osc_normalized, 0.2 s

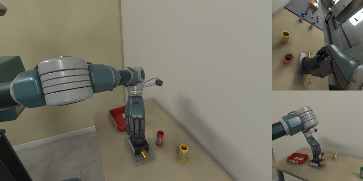R 571 -158 122, 0 0 -100, -22 -98 1, 55, tips 15 11 124, 21 82 126, 4 82 126, -13 82 122, -28 85 110. Base. Camera 455 -589 535, 21 86 -46, 97 -24 -1

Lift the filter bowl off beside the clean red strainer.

[-0.006, -0.005, -0.001, -0.005, 0.001, -0.633, -0.15, 0.000, 0.000, 0.000, 0.000, 0.000, 0.000, 0.000, 0.000, 0.000, 0.000, 0.000, 0.000, 0.000, 0.000, 0.000, 0.000, 0.000, 0.000]
